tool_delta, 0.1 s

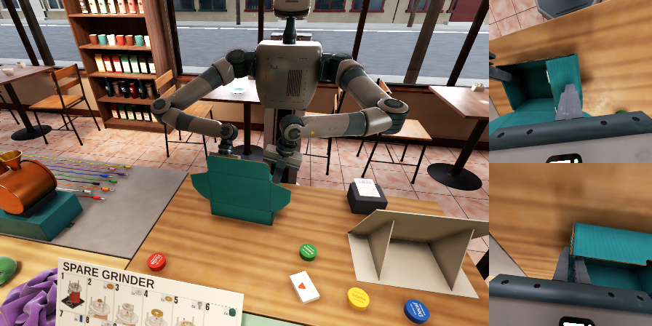R -110 720 851, -14 84 -53, 96 -1 -27, 9. L 107 629 772, -16 99 5, 95 17 -26, 0. Base. Camera 756, 0 56 83, 100 1 0

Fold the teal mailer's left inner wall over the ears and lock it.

R502500503500500500495 L500497502501500500500 B500500500
